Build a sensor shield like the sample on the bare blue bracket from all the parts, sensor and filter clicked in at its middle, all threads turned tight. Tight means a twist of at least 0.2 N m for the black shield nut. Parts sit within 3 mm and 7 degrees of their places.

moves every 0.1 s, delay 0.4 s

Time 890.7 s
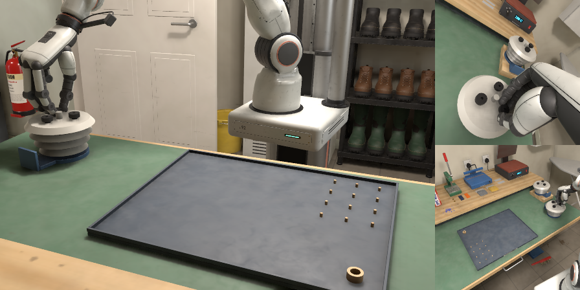C521 R398584522501600500436501423013t521546676i534581677m508580677r486560580l469559572e506483584

R501499501501515501500
R501498501500516501500t509527491
R500498501500516500500
R500498501501516500500
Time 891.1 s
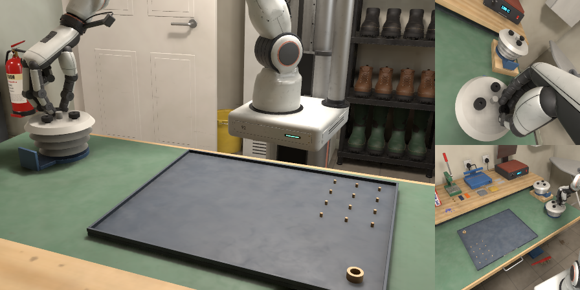C521 R398584522502600500421501438014t517546675i534580677m508582678r486561580l469559572e509482584

R501498501501516500500t513527492i497488496m499484493
R502499500500516500500
R501499500500517500500
R501499499500517500500t514527491i496486495m500487494
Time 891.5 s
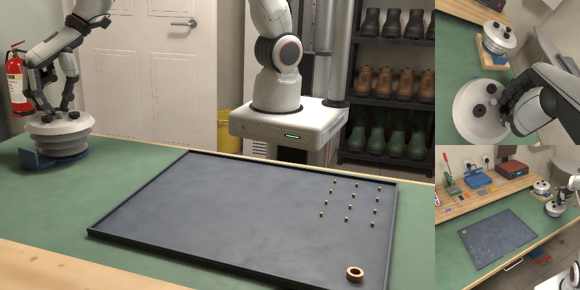C521 R398584522501600500409501458013t515546675i534580677m508582678r486561580l469559572e512481583

R501499499500516500500
R501499500500516499500
R502499500501516499500t515528490
R502499501501514500500
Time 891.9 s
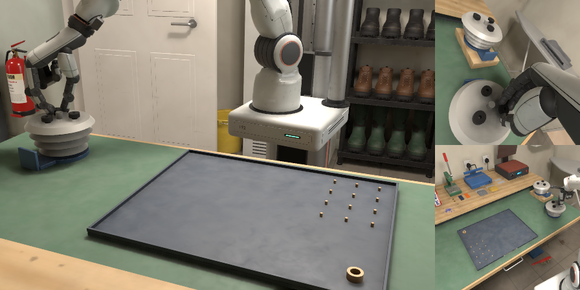C521 R398584522501600498402501481012t514546675i534580677m508580677r486561580l469559572e513481581

R501499501500509500500
Rt512527491m499483492
hold
R501499501500500500500
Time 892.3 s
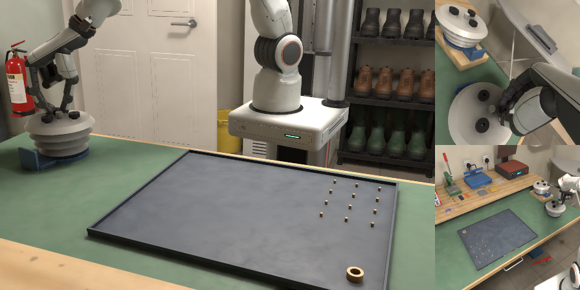C521 R398584522501600498400501502013t518547676i534579677m509583678r486561580l469559572e513481579

hold
Rt513527491
hold
hold
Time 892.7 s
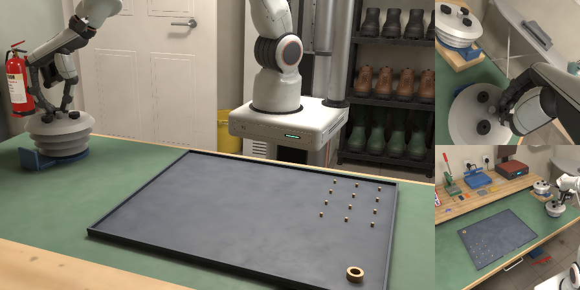C521 R398584522501600498400501504013t518546676i534579677m509583678r486561580l469559572e512482579

Rt509518495i498492497m499489495
Rt502504499i499498499m500497499
Rt500499500i500501500m500501500
Rt500499500i500502500m500501500
Rt501498500i500502500m500502500
R501499501t501498500i500502500m500502500
Rt502494500i500510500m500508500r500499502l500499502
Rt502493500i500513499m500509499r500498506l501496504
Rt503496501i499512500m500507500r500498505l501497507
